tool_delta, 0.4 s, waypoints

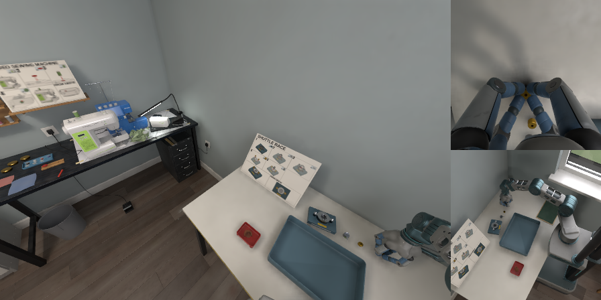R 720 795 245, 0 100 0, -99 0 -11, 13, tips 0 -15 157, 15 0 157, 0 16 157, -16 0 157. Base. Camera 1565, 0 62 78, 100 0 0

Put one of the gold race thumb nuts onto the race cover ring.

R499500494500500500487t500510495i485500493m500483492r516500491 B500500500
